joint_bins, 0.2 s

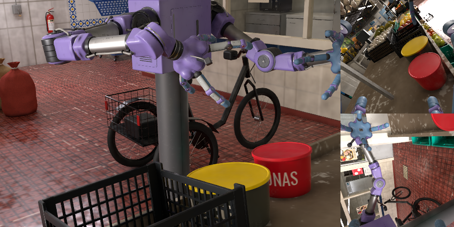R joints 5 85 102 -59 81 -47, 533 -347 1207, 24 86 -45, -78 -10 -61, 195, tips 0 -129 165, 129 0 166, 0 129 166, -129 0 166. L joints 55 -1 50 125 -116 55, 739 -15 1186, -7 -100 -7, -100 7 2, 195, tips 0 110 179, 110 0 179, 0 -110 179, -110 0 179. Camera 1325 -1439 1488, -65 70 -30, 74 67 -4

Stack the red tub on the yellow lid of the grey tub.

96 141 129 193 87 123 255 128 128 128 128 128 128 128 128 128 128 128 128 128 128 128 128 128 128 255 128 128 128 128 128 128 128 128 128 128 128 128
